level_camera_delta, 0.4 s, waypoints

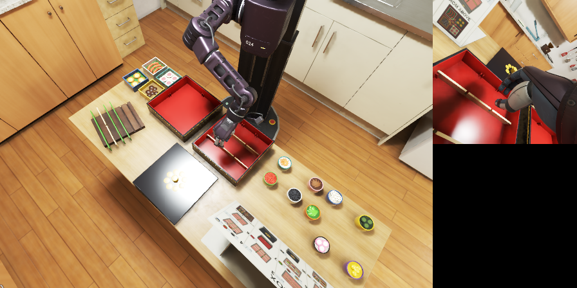R 42 773 411, -6 100 1, -69 -3 -72, 17, tips 13 24 105, 20 54 105, 5 54 106, -8 34 56, -18 33 50. Base. Camera 879, 1 89 46, 100 -2 0

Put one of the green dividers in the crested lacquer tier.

R357489541498507500499t500500500i500500500m500500500r500499500l500500500
